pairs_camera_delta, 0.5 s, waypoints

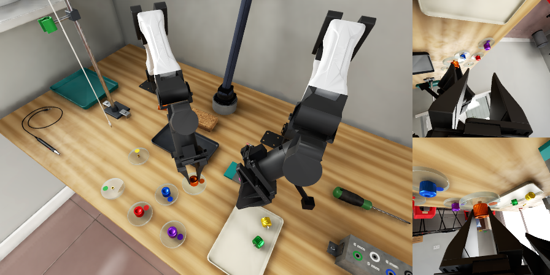R -36 116 626, 22 96 16, 95 -25 16, 24. L 84 143 514, -74 48 46, -26 42 -87, 42. Camera 634, -1 -64 -77

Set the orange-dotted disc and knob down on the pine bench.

R: position x=+7 y=+40 z=+28 rotation rx=+0.7 ry=-3.6 rz=-0.3 grip=-10 | L: position x=+22 y=+42 z=+4 rotation rx=+19.9 ry=-1.0 rz=-36.6 grip=+1
